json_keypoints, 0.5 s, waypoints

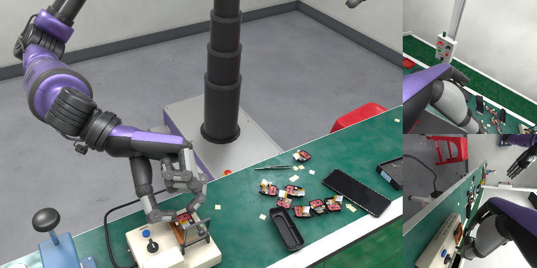R 778 -557 86, 81 1 -59, 0 100 1, 11, tips 29 55 196, 31 105 199, 11 79 110, -18 75 98, -39 73 89. L 661 93 367, 29 -77 -56, -83 -49 25, 168, tips 26 18 216, 37 -182 218, 7 -183 219, -22 -184 213, -49 -181 180. Camera 1243 -757 767, -67 35 -66, 47 89 0
{"right": {"points": [680.7, -558.3, 156.4, 777.7, -572.6, 85.6, 777.6, -541.8, 85.9], "thumb": [29.2, 54.6, 196.0], "index": [30.9, 104.6, 198.8], "middle": [11.2, 78.7, 109.6], "ring": [-17.9, 74.7, 97.7], "little": [-38.9, 73.4, 88.9]}, "left": {"points": [626.3, 185.8, 434.8, 582.7, 46.6, 390.5, 739.5, 139.3, 343.9], "thumb": [26.3, 18.5, 216.2], "index": [36.9, -182.3, 218.3], "middle": [7.0, -182.9, 219.3], "ring": [-21.9, -184.0, 212.7], "little": [-49.1, -180.8, 180.0]}}

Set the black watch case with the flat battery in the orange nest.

{"right": {"points": [681.3, -557.4, 153.3, 778.3, -567.6, 82.7, 778.3, -547.6, 82.7], "thumb": [30.2, 64.4, 192.8], "index": [32.5, 94.6, 194.5], "middle": [11.3, 78.7, 109.5], "ring": [-18.3, 75.3, 97.0], "little": [-38.2, 73.2, 89.1]}, "left": {"points": [626.5, 186.1, 434.6, 582.8, 46.9, 390.3, 739.6, 139.5, 343.7]}}
